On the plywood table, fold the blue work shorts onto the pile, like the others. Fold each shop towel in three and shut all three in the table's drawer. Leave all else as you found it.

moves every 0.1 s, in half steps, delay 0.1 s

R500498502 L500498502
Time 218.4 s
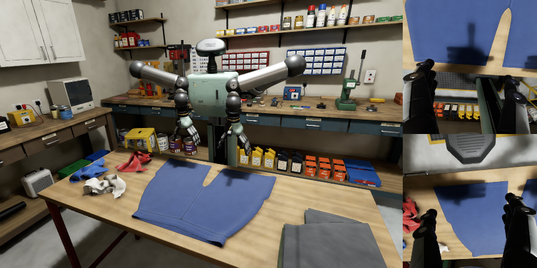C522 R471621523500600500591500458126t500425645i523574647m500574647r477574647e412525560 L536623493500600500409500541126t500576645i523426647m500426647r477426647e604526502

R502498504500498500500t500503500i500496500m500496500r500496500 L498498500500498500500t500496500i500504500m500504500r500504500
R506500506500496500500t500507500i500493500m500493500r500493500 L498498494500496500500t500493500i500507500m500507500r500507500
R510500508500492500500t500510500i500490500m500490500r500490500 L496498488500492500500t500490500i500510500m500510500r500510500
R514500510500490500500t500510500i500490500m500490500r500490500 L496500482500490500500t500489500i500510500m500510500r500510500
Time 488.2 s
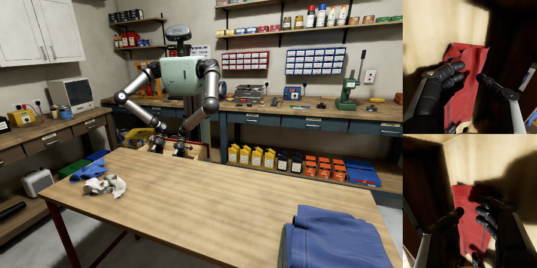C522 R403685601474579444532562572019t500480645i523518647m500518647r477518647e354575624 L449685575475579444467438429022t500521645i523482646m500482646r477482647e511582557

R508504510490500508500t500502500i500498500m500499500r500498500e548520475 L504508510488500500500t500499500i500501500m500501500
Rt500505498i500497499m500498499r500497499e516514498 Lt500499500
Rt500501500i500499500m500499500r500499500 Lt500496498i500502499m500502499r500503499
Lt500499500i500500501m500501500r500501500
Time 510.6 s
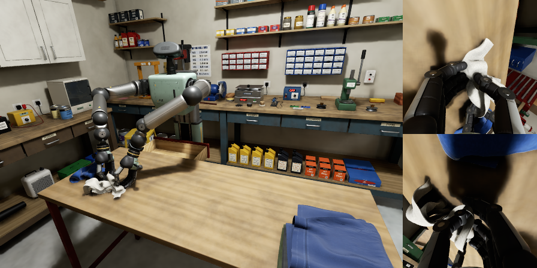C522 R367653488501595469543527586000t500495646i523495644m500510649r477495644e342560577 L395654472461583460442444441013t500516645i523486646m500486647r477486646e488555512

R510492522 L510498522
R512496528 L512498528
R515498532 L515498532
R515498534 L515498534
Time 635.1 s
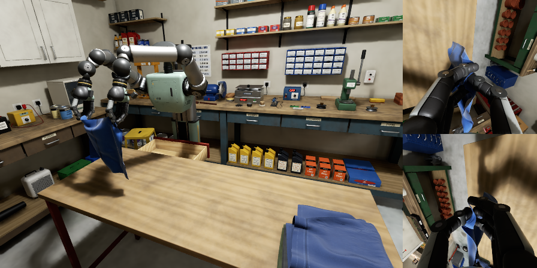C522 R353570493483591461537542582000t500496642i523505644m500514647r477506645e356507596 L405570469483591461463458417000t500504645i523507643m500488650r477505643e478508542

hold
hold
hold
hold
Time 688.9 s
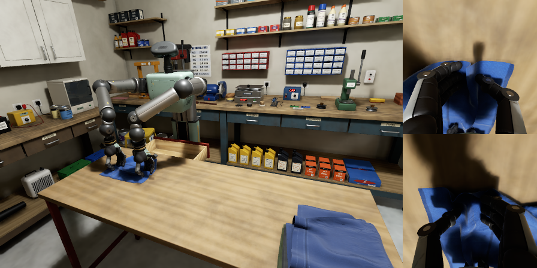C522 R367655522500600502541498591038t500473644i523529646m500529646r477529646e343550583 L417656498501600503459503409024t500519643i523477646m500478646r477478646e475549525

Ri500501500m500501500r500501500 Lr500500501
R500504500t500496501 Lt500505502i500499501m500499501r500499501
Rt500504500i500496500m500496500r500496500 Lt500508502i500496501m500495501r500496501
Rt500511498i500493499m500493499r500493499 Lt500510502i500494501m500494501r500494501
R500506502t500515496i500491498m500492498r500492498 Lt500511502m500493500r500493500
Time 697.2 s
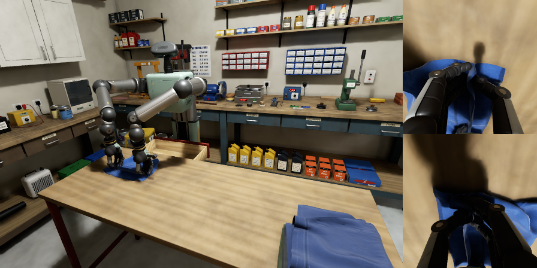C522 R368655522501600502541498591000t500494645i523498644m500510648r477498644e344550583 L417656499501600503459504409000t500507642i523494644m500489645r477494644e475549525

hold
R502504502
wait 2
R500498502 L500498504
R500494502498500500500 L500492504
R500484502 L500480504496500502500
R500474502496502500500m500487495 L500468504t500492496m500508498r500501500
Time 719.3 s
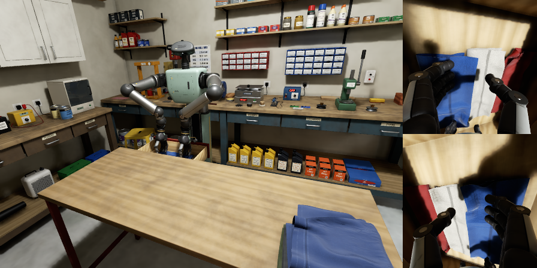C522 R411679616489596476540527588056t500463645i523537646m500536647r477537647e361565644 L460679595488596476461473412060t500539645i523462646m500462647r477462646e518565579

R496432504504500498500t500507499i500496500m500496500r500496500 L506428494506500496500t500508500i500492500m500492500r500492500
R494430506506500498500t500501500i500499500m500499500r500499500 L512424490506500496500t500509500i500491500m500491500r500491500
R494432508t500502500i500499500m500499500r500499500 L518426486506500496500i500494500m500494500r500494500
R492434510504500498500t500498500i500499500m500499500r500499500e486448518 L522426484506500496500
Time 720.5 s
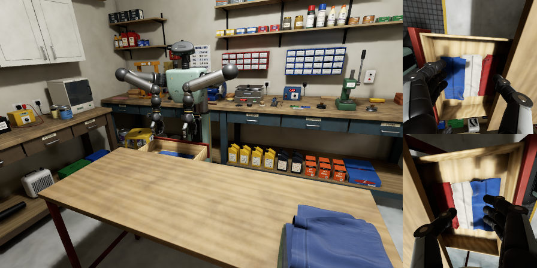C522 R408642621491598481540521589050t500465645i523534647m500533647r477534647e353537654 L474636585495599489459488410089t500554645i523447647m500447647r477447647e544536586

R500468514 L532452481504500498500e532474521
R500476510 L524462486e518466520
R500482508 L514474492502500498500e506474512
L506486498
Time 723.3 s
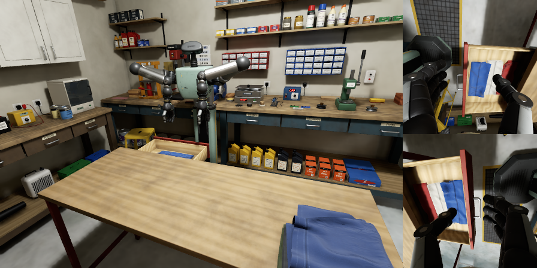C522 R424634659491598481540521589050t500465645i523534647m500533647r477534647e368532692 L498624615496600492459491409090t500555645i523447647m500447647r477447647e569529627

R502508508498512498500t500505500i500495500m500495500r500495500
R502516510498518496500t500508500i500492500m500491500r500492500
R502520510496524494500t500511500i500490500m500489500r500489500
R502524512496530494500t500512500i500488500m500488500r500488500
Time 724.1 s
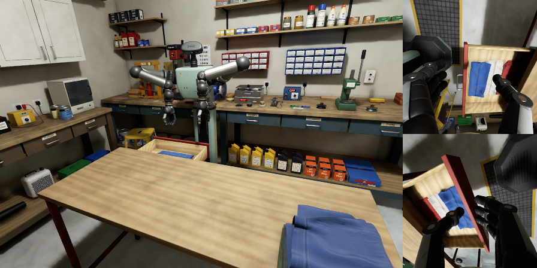C522 R425642663491598480567521571018t500481645i523517647m500517647r477517647e368539689 L498624615496600492459491409090t500555645i523447647m500447647r477447647e569529627

R502530514496534492500t500507498i500496499m500496499r500496499
R502532512496534492500t500502500i500499500m500499500r500499500e502524492
R500532510494536494500t500503500i500498500m500498500r500498500
R500534508492534494500t500499501i500500501m500501500r500501500
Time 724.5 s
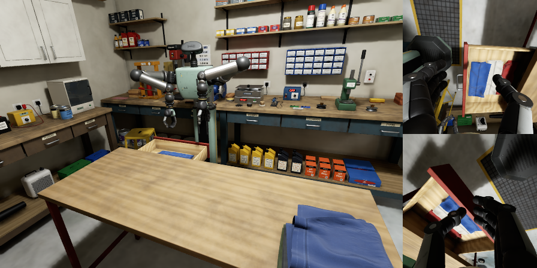C522 R426649665491597479584519550011t500485644i523514646m500514646r477514646e369544687 L498624615496600492459491409090t500555645i523447647m500447647r477447647e569529627

R500536508492534492500
R500536508492534492500m500501500
R500536506490534494500
R500538506490534494500
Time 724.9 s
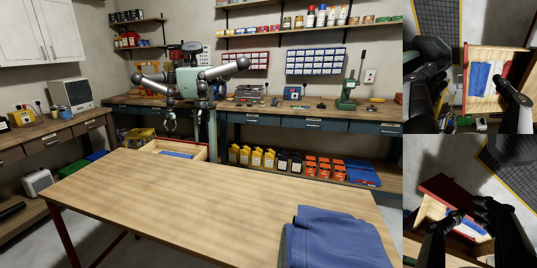C522 R426657666490596476595517526012t500484645i523515647m500515646r477515646e370551685 L498624615496600492459491409090t500555645i523447647m500447647r477447647e569529627

R500540506490534492500
R498542506490534492500
R498544506490534494500
R500544504488532494500e512542492
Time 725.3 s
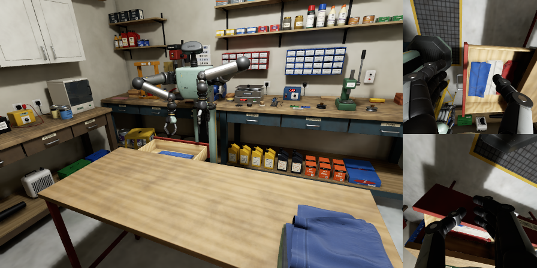C522 R425666667488595472599513499012t500484645i523515647m500515646r477515646e371561683 L498624615496600492459491409090t500555645i523447647m500447647r477447647e569529627

R500546500486530494500e510542494
R500546492486528494500
R498542488486524496500
R498530488488518496500
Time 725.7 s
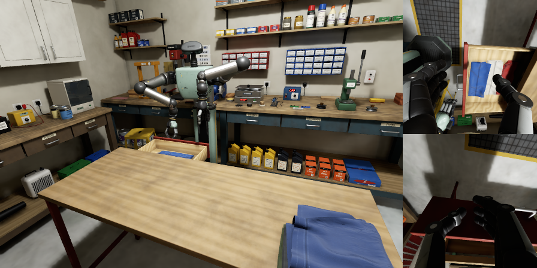C522 R425676666484593466597507476013t500484645i523515647m500515646r477515646e374570682 L498624615496600492459491409090t500555645i523447647m500447647r477447647e569529627

R498520492492512498500
R498510498
R500502502498500500500
hold
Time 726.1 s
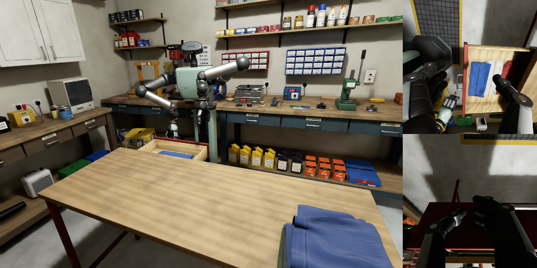C522 R425681664482591462594504466013t500484645i523515647m500515646r477515646e375576682 L498624615496600492459491409090t500555645i523447647m500447647r477447647e569529627

R500498502
hold
R498498496
R496500492
R496500490498502500500
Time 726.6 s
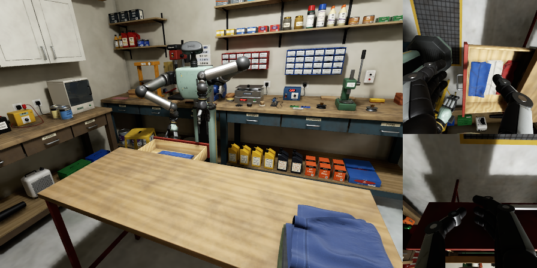C522 R425681663482591461594504466013t500484645i523515647m500515646r477515646e375576683 L498624615496600492459491409090t500555645i523447647m500447647r477447647e569529627

R496498490
R496498490
R494500490
R494500492498500500500
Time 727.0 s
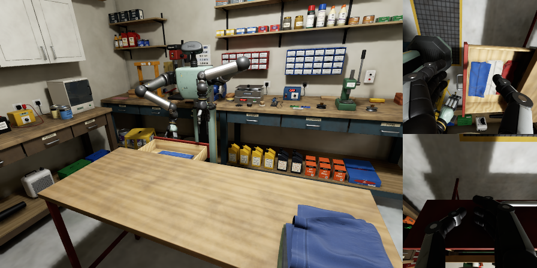C522 R424681660482590461594504466013t500484645i523515647m500515646r477515646e374575683 L498624615496600492459491409090t500555645i523447647m500447647r477447647e569529627

R494498490
R492500486496500500500
R488500474494500502500r500500501
R481500462492500504500e498490500
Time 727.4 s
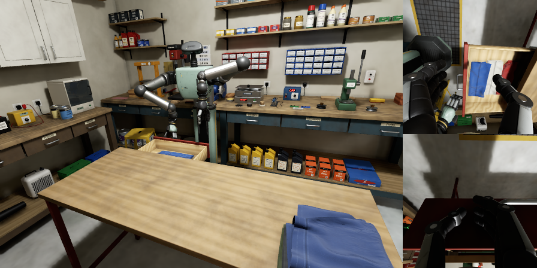C522 R423681659483590460594503466013t500484645i523515647m500515646r477515646e373575684 L498624615496600492459491409090t500555645i523447647m500447647r477447647e569529627

R477500454492502504500
R477500452492502504500
R475500452490502504500r500500502e488506512
R475500454490502504500e480514518
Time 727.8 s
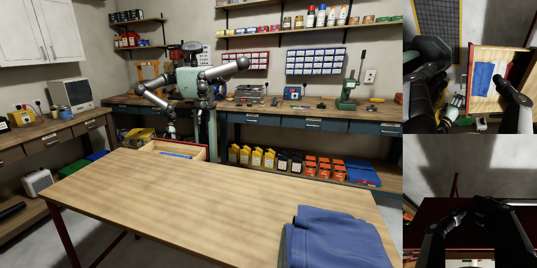C522 R420682653481588456594504467013t500484645i523515647m500515646r477514646e372574684 L498624615496600492459491409090t500555645i523447647m500447647r477447647e569529627

R475500454492504502500r500501502e488512516
R475502454492504504500
R475502452490502504500
R475502454492502504500
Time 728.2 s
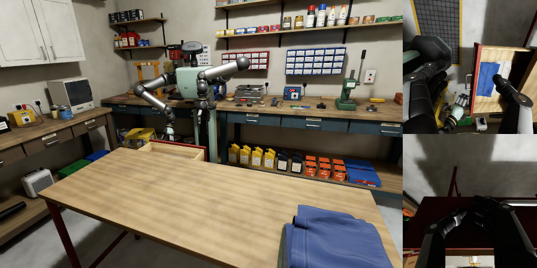C522 R417682645479585452594504466013t500484645i523515647m500515646r477514646e370576687 L498624615496600492459491409090t500555645i523447647m500447647r477447647e569529627

R475502452492504504500r500502502
R475502454492504504500r500503502
R475502454492502502500e496502506
R473502454492502502500e490508512
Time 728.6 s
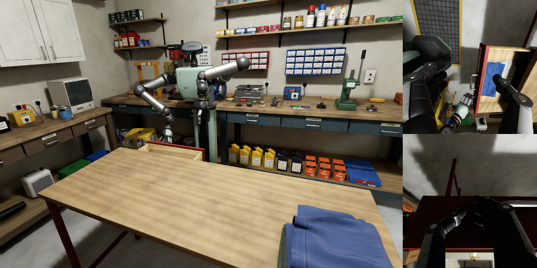C522 R414682638477582448594505466013t500484645i523515647m500515646r477513646e370576687 L498624615496600492459491409090t500555645i523447647m500447647r477447647e569529627

R473500454492502504500e498508506
R475502456492504504500r500504502
R475502454492504502500r500504502
R475502454494502502500r500504503
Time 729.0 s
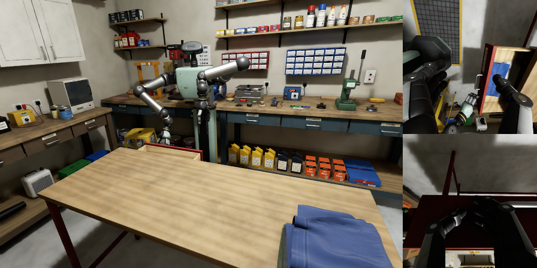C522 R410683630475579443594505466013t500484645i523515647m500515646r477514646e369577688 L498624615496600492459491409090t500555645i523447647m500447647r477447647e569529627

R475500454494502504500
R475500454494502504500e504506498
R475502454494502502500r500505503e498514506
R475502454494504502500
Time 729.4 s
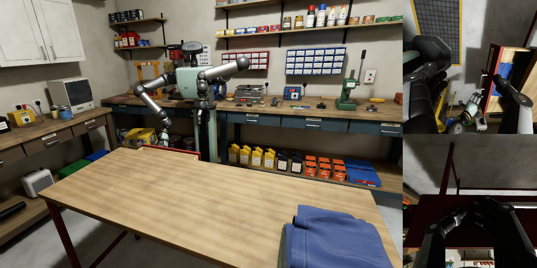C522 R407683623474576440594506466013t500484645i523515647m500515646r477513646e369577688 L498624615496600492459491409090t500555645i523447647m500447647r477447647e569529627

R475502456494504502500r500506503
R475502454494502502500
R473502454496502502500r500506503
R473500454496502502500r500507503
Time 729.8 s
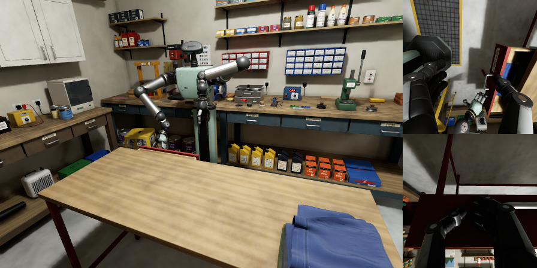C522 R404684615473573437594506466013t500484645i523515647m500515646r477513646e370578688 L498624615496600492459491409090t500555645i523447647m500447647r477447647e569529627

R475502454494502502500
R475502454494504502500r500507503e506518500
R475500456496504502500e506522502
R473500456496502502500r500508504e512512494
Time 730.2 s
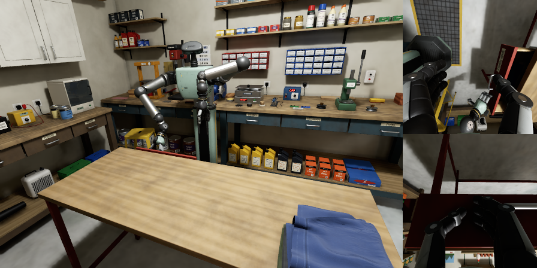C522 R400684608471570435594506465013t500484645i523515647m500515646r477513646e371579687 L498624615496600492459491409090t500555645i523447647m500447647r477447647e569529627

R475502456494502502500
R475502454494502502500
R475502454496502502500r500508504
R475500454496502502500
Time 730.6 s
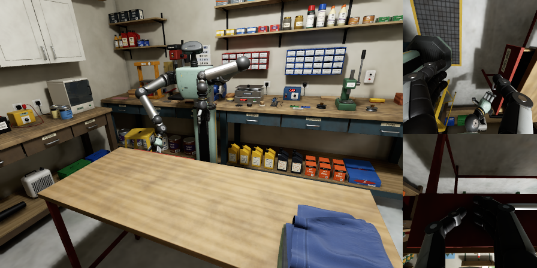C522 R397684601470567432594506465013t500484645i523515647m500515646r477514646e372581686 L498624615496600492459491409090t500555645i523447647m500447647r477447647e569529627

R475498454494502502500
R475498454494504502500e512522498
R475498456494504502500e512526500
R477496460496502502500r500506502e516518494
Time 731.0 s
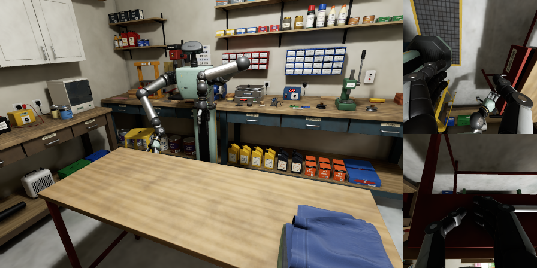C522 R393685593469564430593506465013t500484645i523515647m500515646r477516647e375583685 L498624615496600492459491409090t500555645i523447647m500447647r477447647e569529627

R479496462496502502500r500505502e518508490
R483496468e518508488
R486496474r500504502
R488496482498502500500
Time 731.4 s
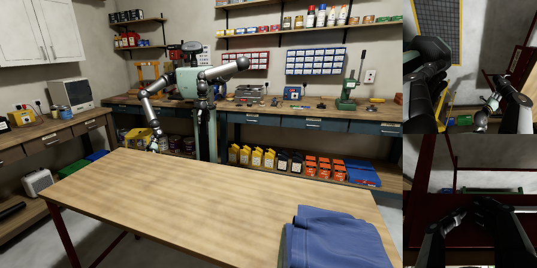C522 R391685587469562428593507465013t500484645i523515647m500515646r477516647e377585684 L498624615496600492459491409090t500555645i523447647m500447647r477447647e569529627

hold
Rr500504502
hold
Rr500503502
R492496488
R490496486
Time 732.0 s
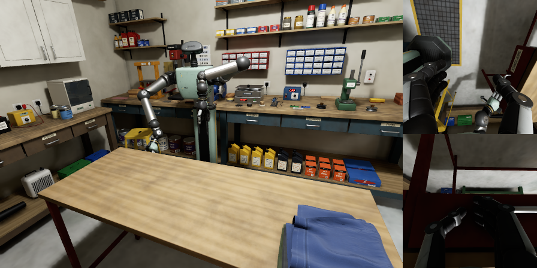C522 R390685586469562428593507465013t500484645i523515647m500515646r477516647e377585684 L498624615496600492459491409090t500555645i523447647m500447647r477447647e569529627

R488496486
R488496484
R488496484r500503501
R488496484r500502501
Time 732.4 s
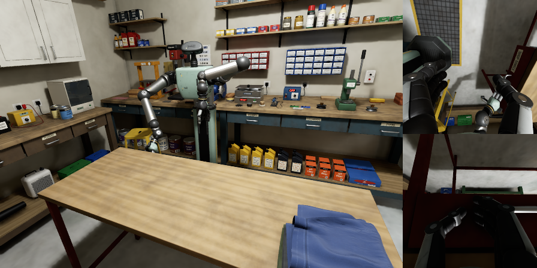C522 R390685585469562428594506465013t500484645i523515647m500515646r477516647e378586683 L498624615496600492459491409090t500555645i523447647m500447647r477447647e569529627

R490496484
R488494484r500502502
R488494486
R488494486
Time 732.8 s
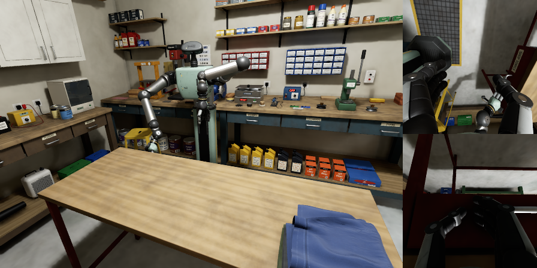C522 R390685584469562428594506465013t500484645i523515647m500515646r477515646e378586683 L498624615496600492459491409090t500555645i523447647m500447647r477447647e569529627

R488494484r500502502
R488494484r500501502
R488494484
R488494484
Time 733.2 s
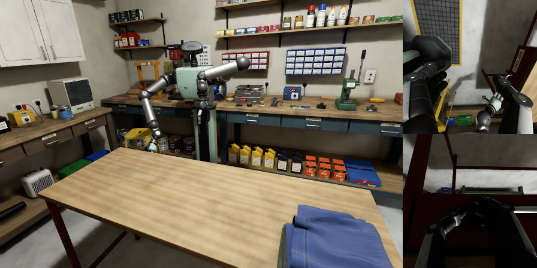C522 R389685583469562428594507465013t500484645i523515647m500515646r477515646e379586683 L498624615496600492459491409090t500555645i523447647m500447647r477447647e569529627

R486494484
R486494484
R486494486
R486494486r500502502
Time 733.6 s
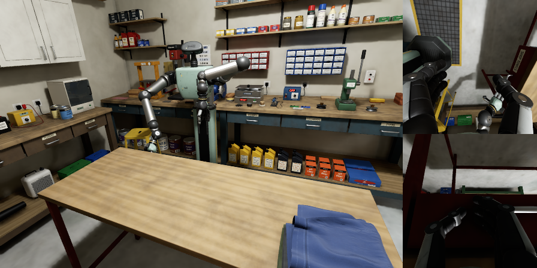C522 R389685582469562428594507465013t500484645i523515647m500515646r477515646e379586682 L498624615496600492459491409090t500555645i523447647m500447647r477447647e569529627

R486494484
R484494482
R484494480r500502503
R482494478
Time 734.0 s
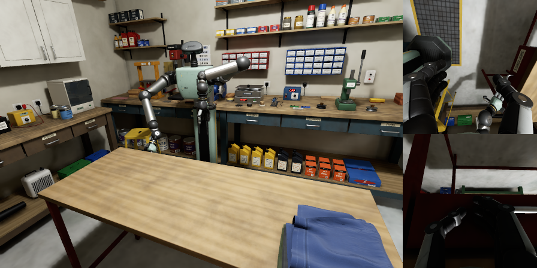C522 R389685581469562428594507466013t500484645i523515647m500515646r477514646e380587682 L498624615496600492459491409090t500555645i523447647m500447647r477447647e569529627

R498500500500500500500
hold
Rr500504502
hold
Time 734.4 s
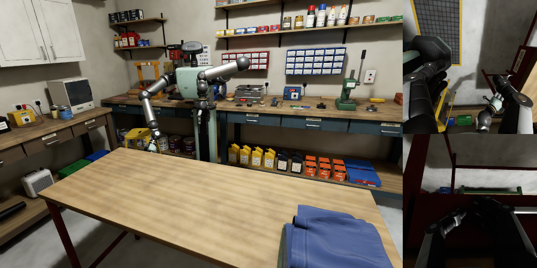C522 R389686582470562427594507467013t500484645i523515647m500515646r477513647e379587683 L498624615496600492459491409090t500555645i523447647m500447647r477447647e569529627

hold
hold
R500494506t500498501i500502500m500502501r500505501 Lt500501500i500499500m500499500r500499500
R506492514502502500500t500494500i500505499m500505500r500510500 Lt500504500i500495500m500495500r500495500
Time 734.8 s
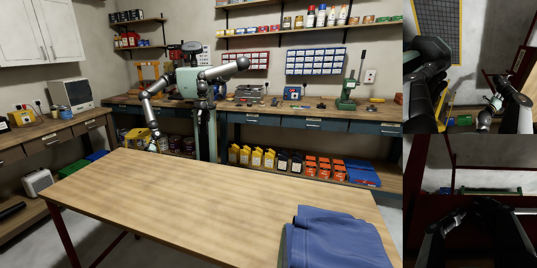C522 R389686582470562428594507467013t500484645i523515647m500515646r477514648e379587683 L498624615496600492459491409090t500555645i523447647m500447647r477447647e569529627

R514492530504500502500t500491500i500508500m500508500r500510499 Lt500508500i500492500m500492500r500492500
R521490542504500502500t500499500i500501500m500500499r500498499 Lt500511500i500490500m500490500r500490500
R521486550506500502500t500499500i500501500m500501500r500498499e482484508 Lt500510500i500489500m500489500r500489500
R523484554506500502500t500497500i500503500m500503500r500501499 Lt500512500i500489500m500490500r500489500
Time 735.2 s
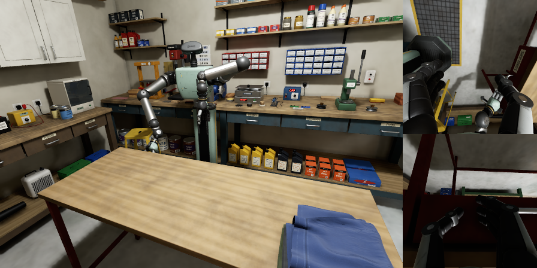C522 R391684587469563429594508466024t500478645i523520647m500520646r477523648e376585684 L498624615496600492459491409104t500561645i523440647m500440647r477440647e569529627

R523480554508500500500t500492500i500508500m500508500r500507499 Lt500509501i500490500m500490500r500490500
R521474554508500498500t500489500i500511500m500511500r500510499
R519468552508500496500t500488500i500512500m500512500r500511500 Lt500505500
R519466552508500496500t500488500i500512500m500512500r500511500e474482518 Lt500503499
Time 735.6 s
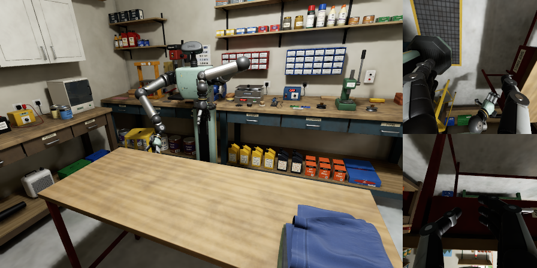C522 R396680598469567433594510467034t500473645i523526647m500525646r477526646e371581688 L498624615496600492459491409126t500573646i523427647m500427647r477427647e569529627

R515462550508500496500t500488500i500511500m500512500r500512500e480482516
R515458548510500496500t500487500i500512500m500512500r500512500
R513460546510500496500t500487500i500512500m500512500r500512500
R513458544510500496500t500487500i500512500m500512500r500512500
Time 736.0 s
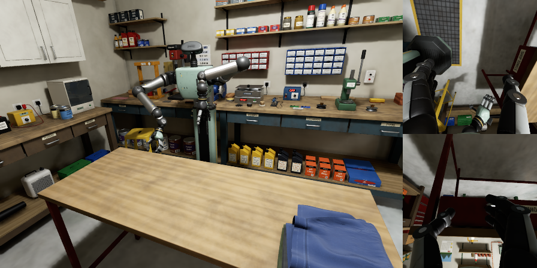C522 R400673609471572437594509468062t500460645i523539647m500540646r477540647e365577692 L498624615496600492459491409126t500575645i523426647m500426647r477426647e569529627

R511456542512502496500t500487500i500512500m500512500r500512500
R509452538514502494500t500487500i500512500m500511500r500512500
R507450536514500494500t500487500i500511500m500511500r500511500e492470502
R507448534514500494500t500487500i500511500m500511500r500511500e494462498
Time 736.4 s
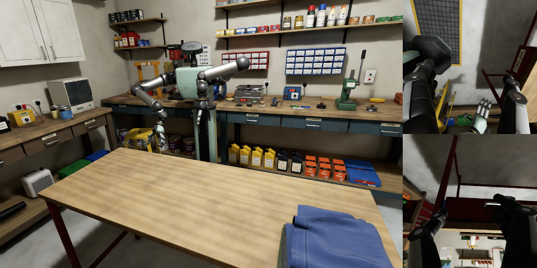C522 R402663618474578443594508468091t500445645i523554647m500554647r477554647e361575696 L498624615496600492459491409126t500576645i523426647m500426647r477426647e569529627

R505446534514500494500t500488500i500511500m500512500r500511500
R505444534514500494500t500490500i500510500m500509500r500512500
R505444534514500494500t500493500i500509499m500507500r500509499e496456502
R505444532514500494500t500495500m500506500r500505500e498436498
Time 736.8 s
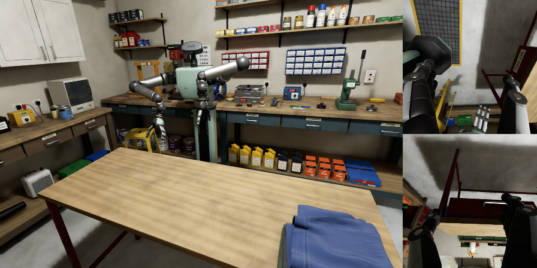C522 R403652626478585451595507470119t500431646i523568647m500568647r477569647e359567697 L498624615496600492459491409126t500576645i523426647m500426647r477426647e569529627

R504450528514502496500t500495499e506430494
R504456526512502496500e506436496
R504468522508500496500i500501500e502452502
R502478514506500498500t500499500e502466502
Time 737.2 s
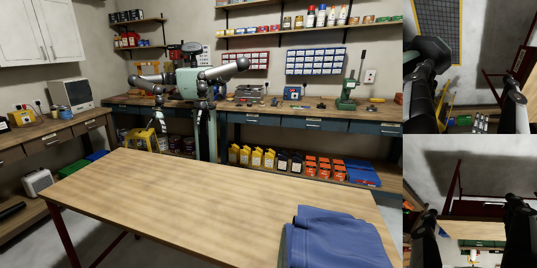C522 R404642632481589460595506470126t500425645i523573646m500574647r477574647e359553697 L498624615496600492459492409126t500576645i523426647m500426647r477426647e569530628

R500492510e502486500
Re500494500
hold
hold
